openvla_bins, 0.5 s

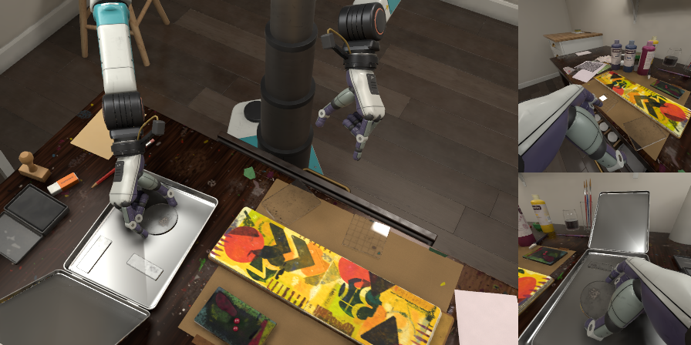R -203 92 1016, 53 71 46, -51 70 -50, 44, tips 16 1 122, 15 87 118, 7 33 70, -8 29 65, -17 31 57. L 156 -66 997, -47 74 48, -60 -66 45, 58, tips 15 5 122, 16 -99 120, 6 -37 87, -8 -31 78, -19 -32 70. Camera 896, 0 -58 -81

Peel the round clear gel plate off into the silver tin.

128 129 129 128 128 128 141 128 122 127 129 135 130 128 128 132 128 127 131 127 128 131 128 128 128 128 128 128 159 128 128 128 128 128 128 128 128 128 128 128 128 128 128 128
